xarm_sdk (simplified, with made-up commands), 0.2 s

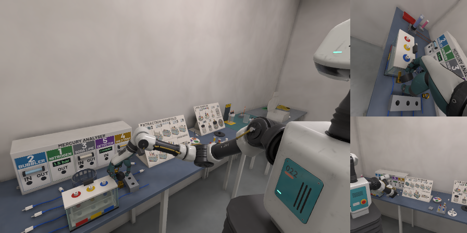R 508 -448 146, 0 -1 -100, 99 16 0, 40, tips 15 18 124, 23 72 125, 6 75 125, -10 41 66, -21 39 59. Base. Camera 398 223 685, -19 -93 -33, -98 17 7
arm.set_servo_cartesian([507.9, -447.8, 146.0, -179.8, 0.3, 99.5])
arm.set_gripper_position(358)
arm.move_thumb(14.9, 18.4, 124.5)
arm.move_index(23.5, 72.1, 124.8)
arm.move_middle(6.3, 75.5, 125.3)
arm.move_ring(-10.0, 40.5, 65.8)
arm.move_little(-21.2, 39.4, 59.3)
base.move(0.0, 0.0, 0.0)

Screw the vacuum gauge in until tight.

arm.set_servo_cartesian([509.0, -447.2, 145.6, -179.9, 0.0, 113.9])
arm.set_gripper_position(316)
arm.move_thumb(14.9, 22.4, 124.5)
arm.move_index(23.9, 69.1, 125.8)
arm.move_middle(6.3, 76.1, 125.2)
arm.move_ring(-10.0, 40.5, 65.9)
arm.move_little(-21.6, 39.4, 58.5)
